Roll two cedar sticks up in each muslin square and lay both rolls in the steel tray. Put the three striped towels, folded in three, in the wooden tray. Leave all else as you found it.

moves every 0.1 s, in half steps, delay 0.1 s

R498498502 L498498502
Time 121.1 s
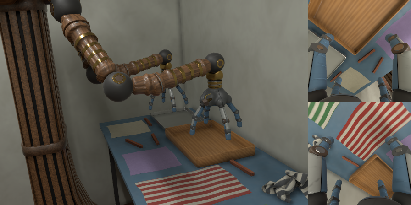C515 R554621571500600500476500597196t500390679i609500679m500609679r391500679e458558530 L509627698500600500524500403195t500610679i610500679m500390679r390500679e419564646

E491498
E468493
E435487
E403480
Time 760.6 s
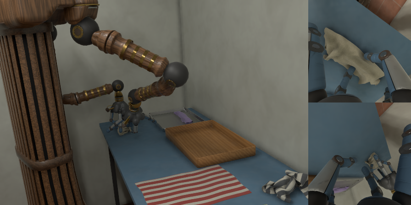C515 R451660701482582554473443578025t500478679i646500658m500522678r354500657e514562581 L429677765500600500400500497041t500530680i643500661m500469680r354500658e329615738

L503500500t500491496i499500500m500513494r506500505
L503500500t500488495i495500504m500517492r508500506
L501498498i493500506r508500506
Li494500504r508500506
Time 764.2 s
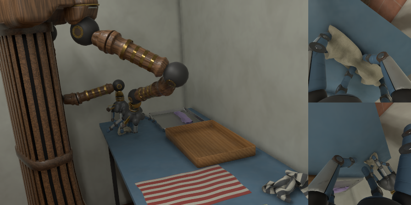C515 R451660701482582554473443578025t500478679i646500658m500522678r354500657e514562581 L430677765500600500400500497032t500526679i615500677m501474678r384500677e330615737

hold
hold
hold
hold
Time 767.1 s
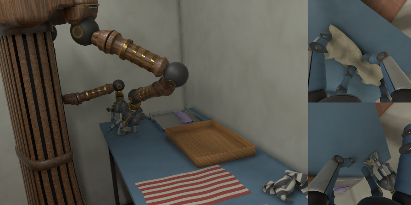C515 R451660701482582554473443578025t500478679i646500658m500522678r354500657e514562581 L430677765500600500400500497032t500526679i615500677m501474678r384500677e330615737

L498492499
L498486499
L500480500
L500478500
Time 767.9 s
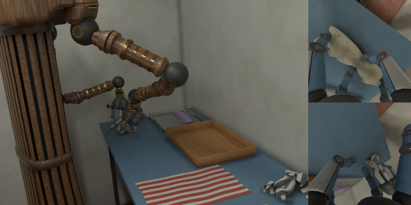C515 R451660701482582554473443578025t500478679i646500658m500522678r354500657e514562581 L431670765500600500400500497032t500526679i615500677m501474678r384500677e331615738

L500480500
L500480500
L498478499e511504496
L498482499
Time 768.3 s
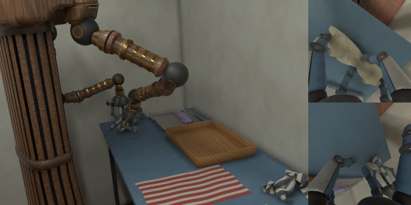C515 R451660701482582554473443578025t500478679i646500658m500522678r354500657e514562581 L431665765500600500400500497032t500526679i615500677m501474678r384500677e332616738

L498488499
hold
hold
hold
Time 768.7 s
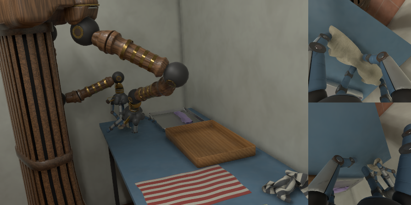C515 R451660701482582554473443578025t500478679i646500658m500522678r354500657e514562581 L431663765500600500400500497032t500526679i615500677m501474678r384500677e333616738

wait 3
L504498501500498500500
L513496503
L520496503500498500500
L526496506501496498500
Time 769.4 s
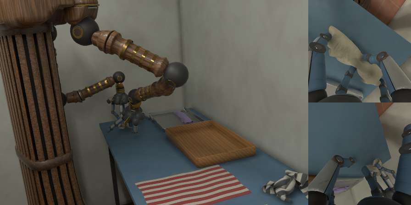C515 R451660701482582554473443578025t500478679i646500658m500522678r354500657e514562581 L433663765500600500400500496032t500526679i615500677m501474678r384500677e337616738

L529496505501496498500
L529496505500496500500
L529494505501496498500
L529494508501496498500
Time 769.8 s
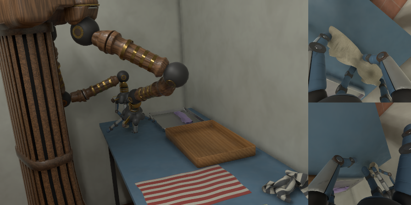C515 R451660701482582554473443578025t500478679i646500658m500522678r354500657e514562581 L440662767499600500400499492032t500526679i615500677m501474678r384500677e343615741

L529496508501496498500
L529496505
L529494505500496497500
L528494507
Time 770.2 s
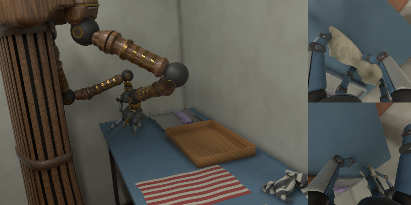C515 R451660701482582554473443578025t500478679i646500658m500522678r354500657e514562581 L447661769499600500401499490032t500526679i615500677m501474678r384500677e349613747

L528496507501496498500
L529496508501496498500
L529494505500496500500
L529494505500496500500
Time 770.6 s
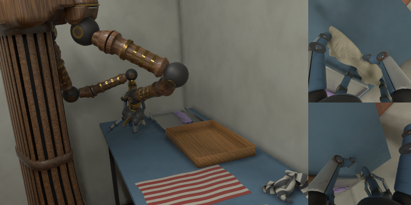C515 R451660701482582554473443578025t500478679i646500658m500522678r354500657e514562581 L454661770499600500401499487032t500526679i615500677m501474678r384500677e355610752

L531494507500496497500
L529496505500496497500
L528496507
L528498507501496498500
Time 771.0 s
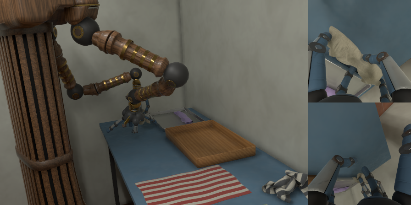C515 R451660701482582554473443578025t500478679i646500658m500522678r354500657e514562581 L462660772499600500401499484032t500526679i615500677m501474678r384500677e361607756

L528500507
L529500505500498497500
L531502507500496497500
L528502507500496500500
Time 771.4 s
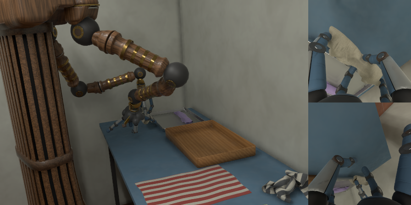C515 R451660701482582554473443578025t500478679i646500658m500522678r354500657e514562581 L469661773500600500402500481032t500526679i615500677m501474678r384500677e367604759

L528502507e531478519
L529502505501498498500e529480518
L528502507501496498500
L528502507
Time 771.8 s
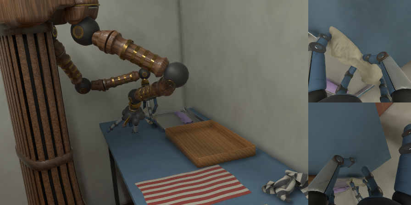C515 R451660701482582554473443578025t500478679i646500658m500522678r354500657e514562581 L476662775499600500402499479032t500526679i615500677m501474678r384500677e374600762

L529502505500498497500
L529502505500496497500
L529502508501496498500
L528502507
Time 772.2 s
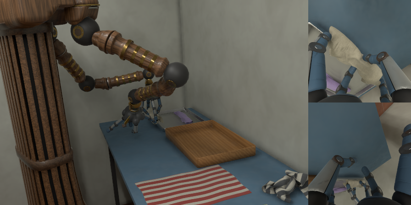C515 R451660701482582554473443578025t500478679i646500658m500522678r354500657e514562581 L483663776500600500403500476032t500526679i615500677m501474678r384500677e380596763

L528504507500496500500
L528504507
L526506506500498497500
L526510506
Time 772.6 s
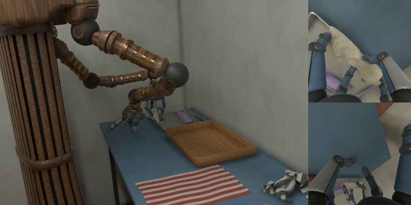C515 R452660701482582554473443578025t500478679i646500658m500522678r354500657e514562581 L490664778499600500404499474032t500526679i615500677m501474678r384500677e387593764

L523514506
L523516506
L521518506
L519520505
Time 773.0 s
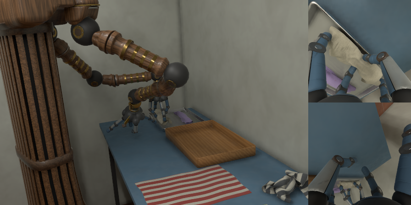C515 R452660701482582554473443578025t500478679i646500658m500522678r354500657e514562581 L497669780500600500404500473032t500526679i615500677m501474678r384500677e393590763

L519520505
L521516506
L523514506
L525512507
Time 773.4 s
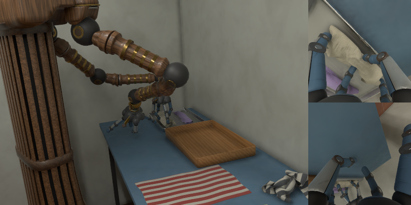C515 R452660701482582554473443578025t500478679i646500658m500522678r354500657e514562581 L502673781500600500404500474032t500526679i615500677m501474678r384500677e400586762

L528506507
L528502507
L528500507
L526500506
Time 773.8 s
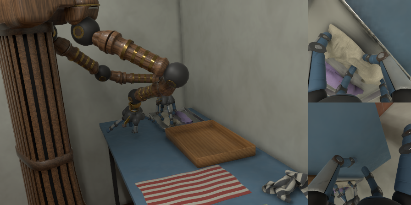C515 R452660701482582554473443578025t500478679i646500658m500522678r354500657e514562581 L509675782500600500404500473032t500526679i615500677m501474678r384500677e409580760

L521500506
L512500504
L506500502
hold
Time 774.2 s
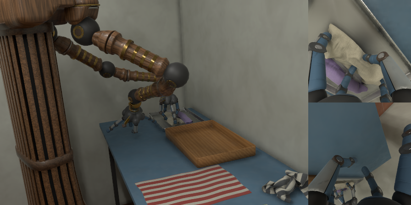C515 R452660700482582554473443578025t500478679i646500658m500522678r354500657e514562581 L513675783500600500404500474032t500526679i615500677m501474678r384500677e415576758

hold
hold
hold
L496502499
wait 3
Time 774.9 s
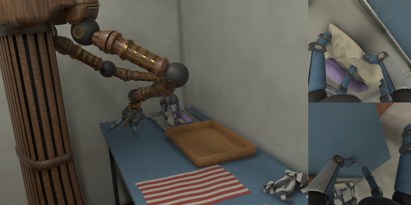C515 R452660700482582554473443578025t500478679i646500658m500522678r354500657e514562581 L513675784500600500404500473032t500526679i615500677m501474678r384500677e415576758

hold
Li501500500m499513494
Lt500496497i508500497m499507496r492500496
Lt500505499i520500489m499496499r483500491
L494502498t500511500i522500487m500489501r473500483
Lt500511501i519500487m500487502r478500484
Li513500490
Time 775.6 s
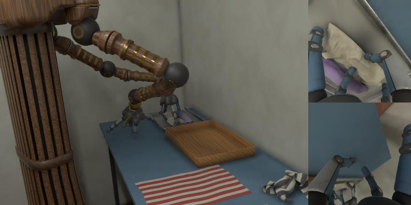C515 R452660701482582554473443578025t500478679i646500658m500522678r354500657e514562581 L513676784500600500404500474054t500537679i640500662m500464679r358500661e415576758

Lt500502500m500496500r496500496
L496498499r497500497
Lr497500497
hold
Lr497500497
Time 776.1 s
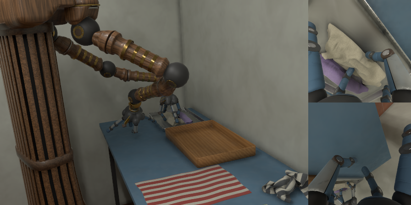C515 R452660701482582554473443578025t500478679i646500658m500522678r354500657e514562581 L513676783500600500404500474056t500538679i645500658m500462679r361500664e415576758

Lr494500494
Lr493500494
hold
Lr497500497
Lr497500497
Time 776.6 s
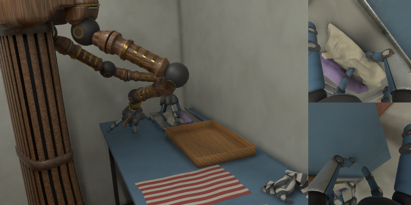C515 R452660701482582554473443578025t500478679i646500658m500522678r354500657e514562581 L513676783500600500404500474056t500538679i645500658m500462679r358500661e415576758

Lr497500497
Lr497500497
L494496501r495500496
Lr497500497
Lr495500496
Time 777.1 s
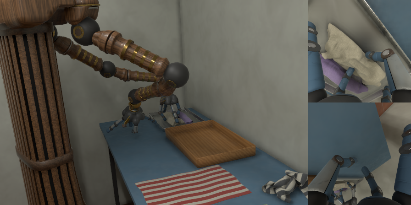C515 R452660701482582554473443578025t500478679i646500658m500522678r354500657e514562581 L513675784500600500404500474056t500538679i645500658m500462679r358500661e415576758

Lr495500496
Lr496500496
L496494499r499500499
L496486499r499500499
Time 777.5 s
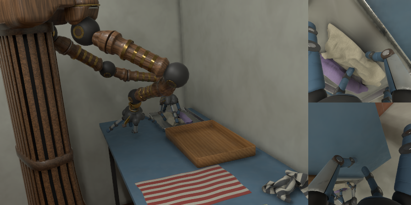C515 R452660701482582554473443578025t500478679i646500658m500522678r354500657e514562581 L513675783500600500404500474056t500538679i645500658m500462679r356500659e415576758

L496476499r497500497
L496468502r497500497
L496464502e503486512
L497464500
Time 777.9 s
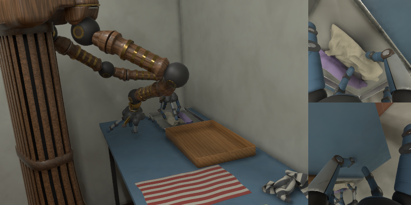C515 R452660701482582554473443578025t500478679i646500658m500522678r354500657e514562581 L513669784500600500404500474056t500538679i645500658m500462679r356500659e412576761

L496464499
L494464498
L494468498
L494476501
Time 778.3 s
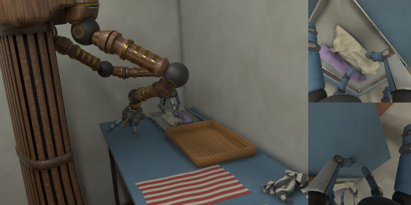C515 R452660701482582554473443578025t500478679i646500658m500522678r354500657e514562581 L512661783500600500404501474056t500538679i646500658m500462679r356500659e410576763

L496484499
hold
hold
L497498500
hold
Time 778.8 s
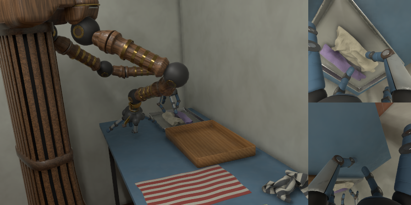C515 R452660701482582554473443578025t500478679i646500658m500522678r354500657e514562581 L512660783500600500404500474056t500538679i645500658m500462679r356500659e410576764

L496502499t500502500m500498500
L496510499
L497520500m500499500
L499528502
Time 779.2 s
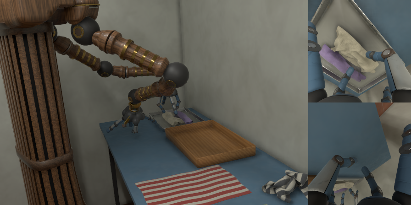C515 R451660701482582554473443578025t500478679i646500658m500522678r354500657e514562581 L512662783500600500404500474060t500540679i646500658m500460679r356500659e410576763

L497532500
L497532500
L497534500
L497532500
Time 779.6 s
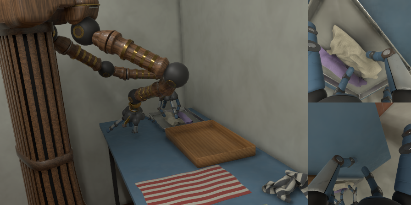C515 R452660701482582554473443578025t500478679i646500658m500522678r354500657e514562581 L513671784500600500404500474060t500540679i646500658m500460679r356500659e413576760

L496528499
L496522499
L497512500
hold
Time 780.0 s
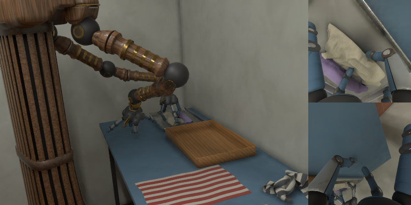C515 R452660701482582554473443578025t500478679i646500658m500522678r354500657e514562581 L513676784500600500404500473060t500540679i646500658m500460679r356500659e415576758

L496498499
hold
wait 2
Lt500494500m500505500r498500498
Lt500489500m500511500
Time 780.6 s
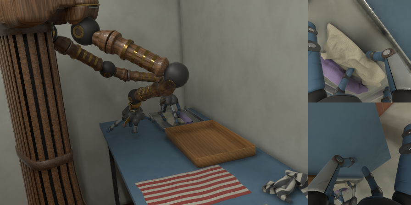C515 R452660701482582554473443578025t500478679i646500658m500522678r354500657e514562581 L513676784500600500404500474059t500540679i646500658m500460679r356500660e415576758

Lt500488500m500512500
Lt500489500m500512500
Lt500496498i499500501m500506497r498500498
Lt500492496i495500504m500512495r501500501
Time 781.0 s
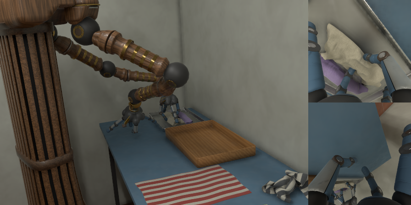C515 R452660701482582554473443578025t500478679i646500658m500522678r354500657e514562581 L513676784500600500404500474037t500527680i646500658m500471680r357500660e415576758

Lt500488494i493500506m500517492r505500504
Li492500506r508500506
Li492500506r509500506
Li492500506r508500506
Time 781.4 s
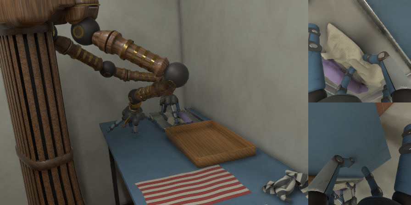C515 R452660700482582554473443578025t500478679i646500658m500522678r354500657e514562581 L513676784500600500404500474034t500526678i638500664m501472679r364500666e415576758

Li492500505r508500505
Li492500505r508500505
Li492500505r504500502
Li492500505r505500503
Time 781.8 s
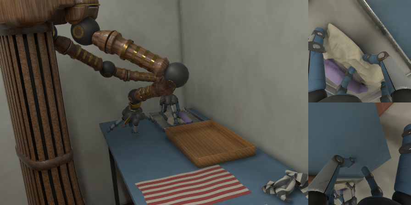C515 R452660701482582554473443578025t500478679i646500658m500522678r354500657e514562581 L513676784500600500404500474034t500526678i628500671m501472679r374500672e415576758

Li493500504r505500502
hold
Lr503500501
Li498500501r505500502
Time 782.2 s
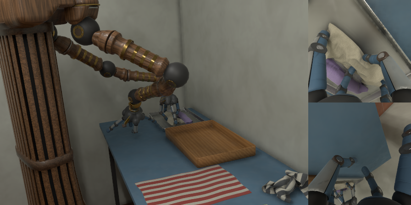C515 R452660701482582554473443578025t500478679i646500658m500522678r354500657e514562581 L513676784500600500404500474034t500525678i620500675m501472679r380500675e415576758

Lt500490496
hold
Li499500500
Li499500500
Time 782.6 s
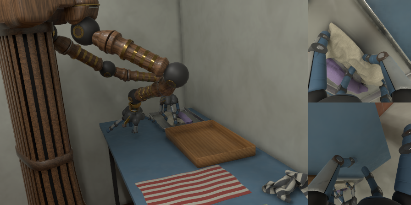C515 R452660701482582554473443578025t500478679i646500658m500522678r354500657e514562581 L513676784500600500404500474034t500526679i619500676m500472679r384500677e415576758

Li498500500
Li497500501
hold
hold
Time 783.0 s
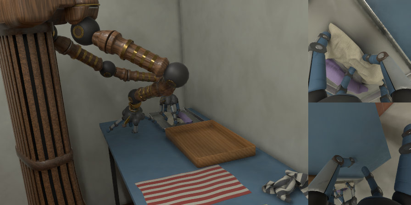C515 R452660700482582554473443578025t500478679i646500658m500522678r354500657e514562581 L513676784500600500404500474034t500526679i616500677m500472679r384500677e415576758

hold
hold
hold
hold
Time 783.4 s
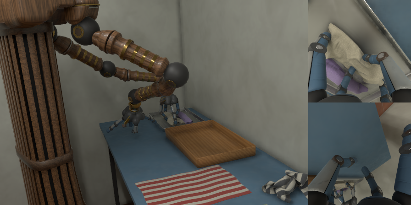C515 R452660700482582554473443578025t500478679i646500658m500522678r354500657e514562581 L513676784500600500404500474034t500526679i615500677m500472679r384500677e415576758

Lm500516493
hold
hold
hold
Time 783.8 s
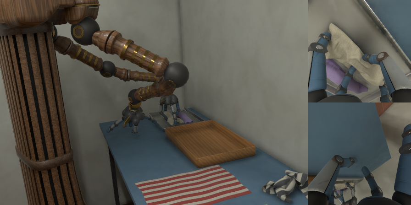C515 R452660700482582554473443578025t500478679i646500658m500522678r354500657e514562581 L513676784500600500404500474034t500525679i615500677m500472679r384500677e415576758

L496496499
L496492499
L494486501
L494482501
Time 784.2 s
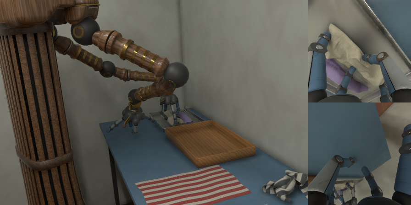C515 R452660701482582554473443578025t500478679i646500658m500522678r354500657e514562581 L513674784500600500404500474033t500525679i615500677m500472680r384500677e414576759

L496480499
L496480499m500510495
L497478500t500493497i501500500m500511495
L497478500
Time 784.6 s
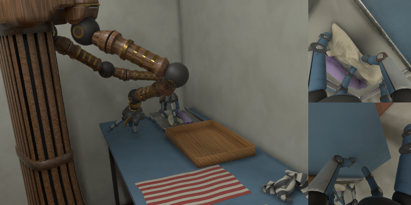C515 R452660701482582554473443578025t500478679i646500658m500522678r354500657e514562581 L513670783500600500404500474025t500522677i615500677m500477678r384500677e412577760

L496478499
L494478501i499500500
L496482502t500494497m500510495e509488508
L497486500t500495498m500509496e513486506
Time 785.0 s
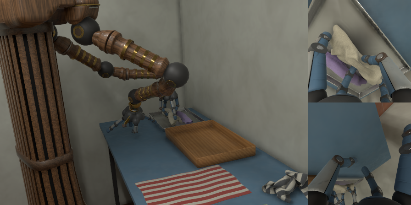C515 R452660700482582554473443578025t500478679i646500658m500522678r354500657e514562581 L512666784500600500404500474025t500521678i615500677m500477678r384500677e411577762

hold
Lt500496498m500508496
L496498499500500500500i501500500
Lt500497499i503500499m500506497r498500499
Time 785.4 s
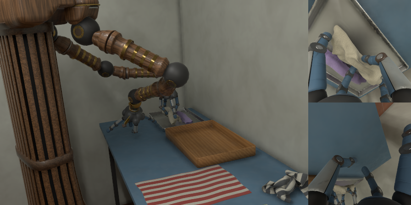C515 R452660701482582554473443578025t500478679i646500658m500522678r354500657e514562581 L513665784500600500404500473025t500521678i616500677m500477678r384500677e411576762

Li505500497r495500498
Lt500498499i507500497m500505498r493500497
Li508500496r493500496
Li508500496m500501500r493500496
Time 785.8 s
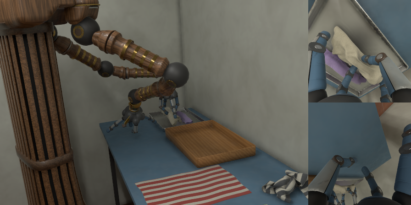C515 R452660701482582554473443578025t500478679i646500658m500522678r354500657e514562581 L512665784500600500404500473019t500519677i622500674m500480677r378500674e411576762

Lt500504502i522500484m500496502r477500484
Lr480500486
Lr485500489
hold
